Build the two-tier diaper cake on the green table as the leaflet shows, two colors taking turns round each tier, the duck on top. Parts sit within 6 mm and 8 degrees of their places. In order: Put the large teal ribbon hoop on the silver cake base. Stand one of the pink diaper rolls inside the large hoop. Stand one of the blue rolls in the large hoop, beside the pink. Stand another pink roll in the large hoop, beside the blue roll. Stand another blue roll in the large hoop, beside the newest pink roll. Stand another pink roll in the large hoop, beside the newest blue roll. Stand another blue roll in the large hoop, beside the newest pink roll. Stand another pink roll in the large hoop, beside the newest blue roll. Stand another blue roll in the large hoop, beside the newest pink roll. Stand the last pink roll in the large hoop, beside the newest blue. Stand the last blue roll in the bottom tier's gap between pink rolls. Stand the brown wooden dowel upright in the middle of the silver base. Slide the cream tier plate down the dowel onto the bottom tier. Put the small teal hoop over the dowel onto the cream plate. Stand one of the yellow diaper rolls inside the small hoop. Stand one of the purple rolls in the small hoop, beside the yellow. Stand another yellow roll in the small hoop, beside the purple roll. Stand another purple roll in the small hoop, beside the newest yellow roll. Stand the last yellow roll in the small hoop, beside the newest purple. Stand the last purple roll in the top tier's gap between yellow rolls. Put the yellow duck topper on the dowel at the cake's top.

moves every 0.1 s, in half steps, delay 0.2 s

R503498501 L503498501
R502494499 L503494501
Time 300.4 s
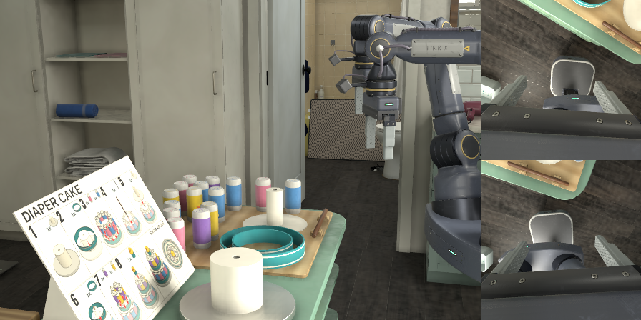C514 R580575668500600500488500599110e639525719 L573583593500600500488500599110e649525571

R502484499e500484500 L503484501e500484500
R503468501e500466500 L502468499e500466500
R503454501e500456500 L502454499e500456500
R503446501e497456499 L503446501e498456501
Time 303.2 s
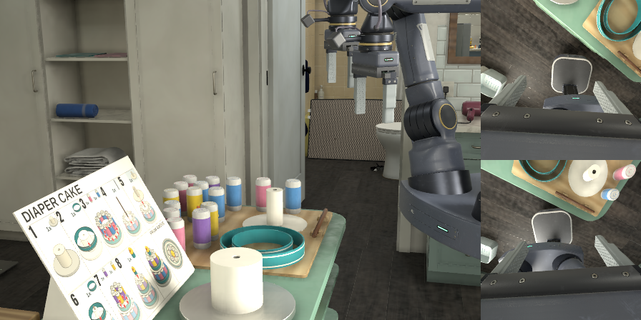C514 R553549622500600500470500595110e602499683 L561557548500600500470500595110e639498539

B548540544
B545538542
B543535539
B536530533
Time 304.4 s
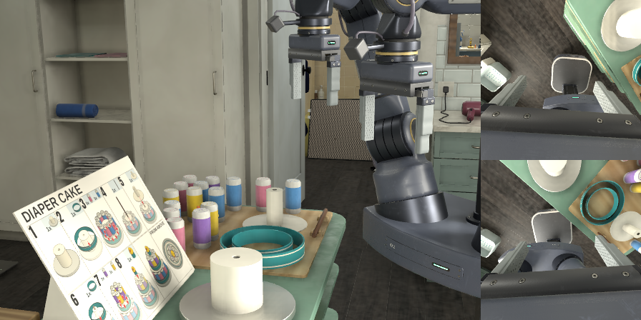C514 R533549562500600500450500586110e567498631 L557557490500600500450500586110e635498499

hold
hold
R494514518500500500460
R484534535500502500460
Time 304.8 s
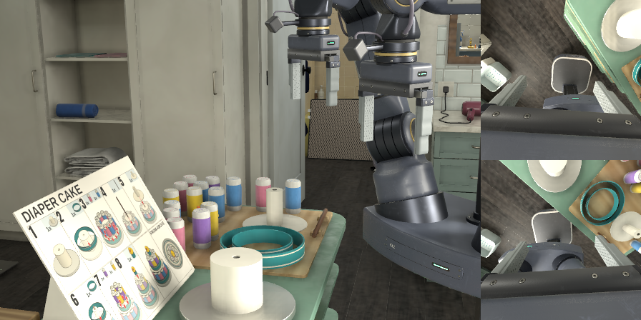C514 R533549561500600500450500587110e567499631 L557557490500600500450500586110e635498499

R475552554500508500460
R469564570500510500500
R469570576500512500460
R471572575501514502460
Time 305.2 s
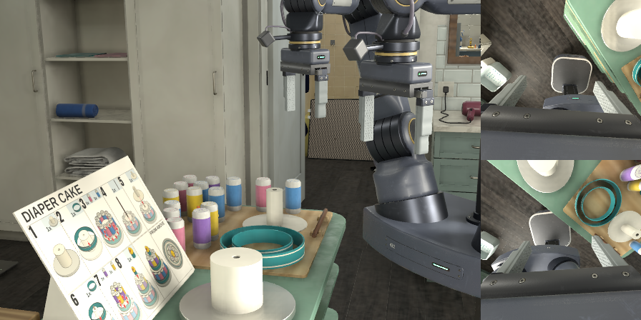C514 R529558570501600500453500588092e570499635 L557557490500600500450500586110e635498499

R470572578501514502460
R471570575498514501463
R470570573500514500500
R470572573501514502500
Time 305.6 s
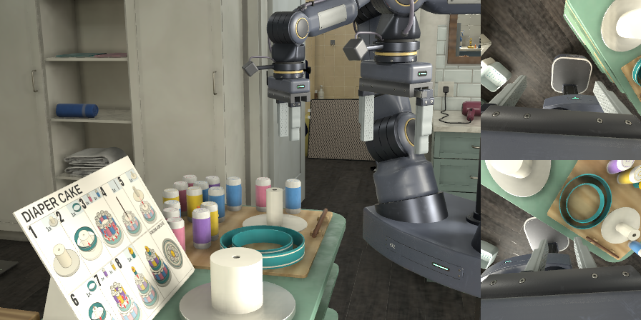C514 R521576588501600500463500593027e576499641 L557557490500600500450500586110e635498499

R471572575501514502500
R473570575501514502500
R470572573500514500500
R470572573500514500500
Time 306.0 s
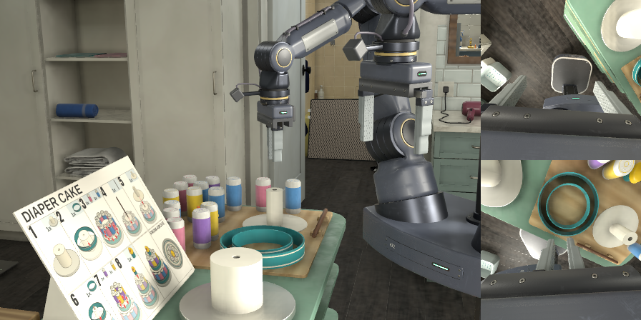C514 R514592604500600500473500596019e575499639 L557557490500600500450500586110e634498499

R470572573501514502500
R473570570501514502500
R475570565501512502500
R476564556501510502500
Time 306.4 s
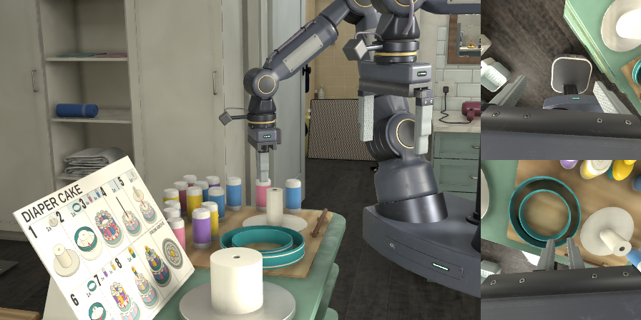C514 R508608619501600500484500599019e566500636 L557557490500600500450500586110e635498499

R482552538
R492536521
R498520510
hold
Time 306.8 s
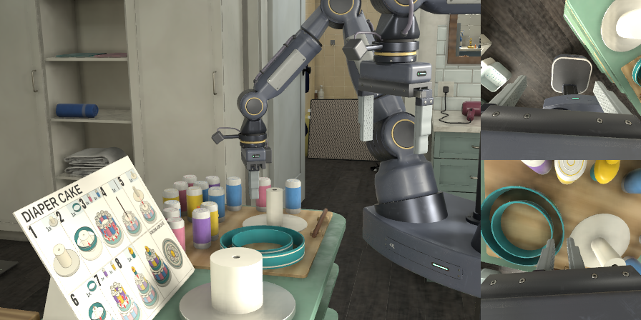C514 R503620628500600500488500599019e556503634 L557557490500600500450500586110e635498499

hold
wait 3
R504496498
hold
hold
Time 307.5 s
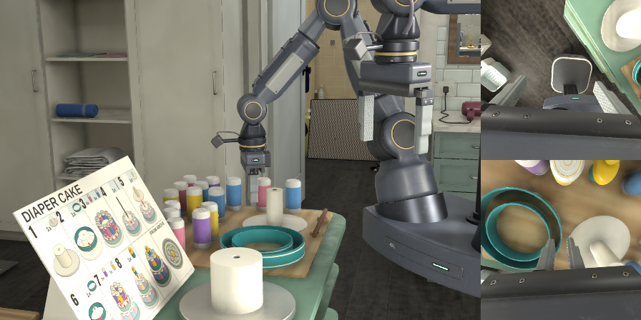C514 R503620629500600500488500599019e555503634 L557557490500600500450500586110e635498499

hold
R504514500
R507532501500502500500
R510552504
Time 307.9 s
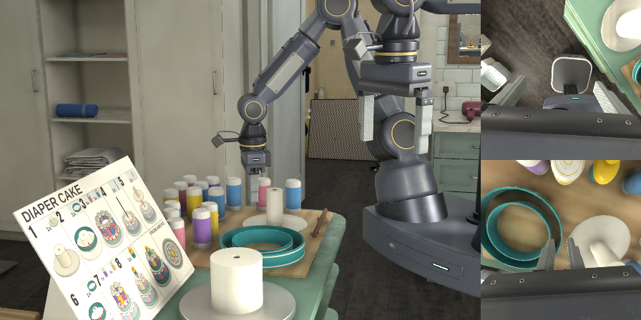C514 R503620628500600500488500599019e555503634 L557557490500600500450500586110e635498499

R510562504
R508562503
R505556502
R504544500
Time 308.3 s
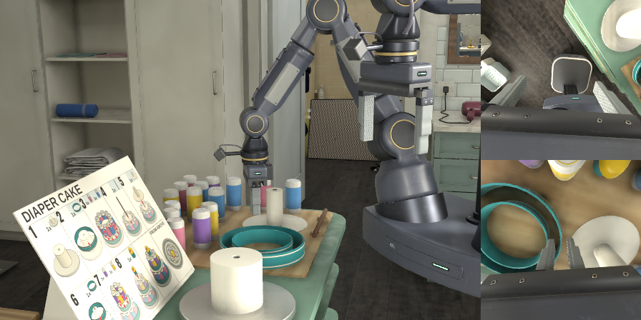C514 R505632629500600500489500599019e545508632 L557557490500600500450500586110e635498499

R502528499
R502512499
hold
hold
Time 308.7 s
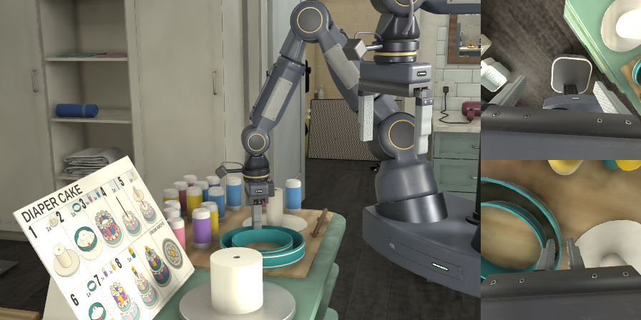C514 R505641629500600500489500599019e539512631 L557557490500600500450500586110e635498499

R502498499500500500481
hold
hold
hold
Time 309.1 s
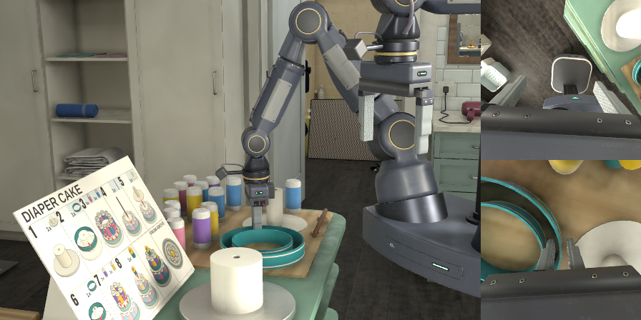C514 R505641629500600500489500599011e539512631 L557557490500600500450500586110e635498499

hold
hold
R503480501
R503460501
R502432499
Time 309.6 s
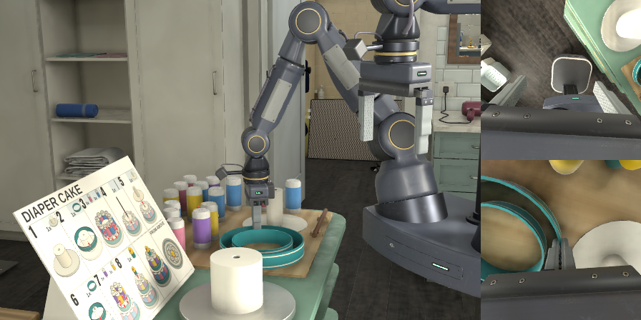C514 R505641629500600500489500599001e540511631 L557557490500600500450500586110e635498499

R501414497
R498410481
R494416459500498500500
R487434434
